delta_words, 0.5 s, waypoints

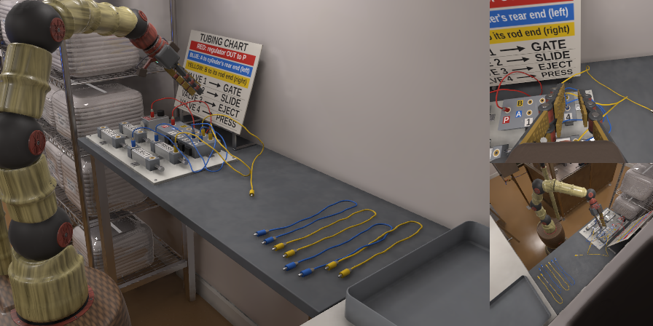R -153 394 1533, 56 74 37, 55 0 -84, 24. Camera 635, 0 39 92, 100 0 0

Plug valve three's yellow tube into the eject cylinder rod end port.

R right 90 down 63 near 114 tipnear 16 ccw 27 tipleft 15
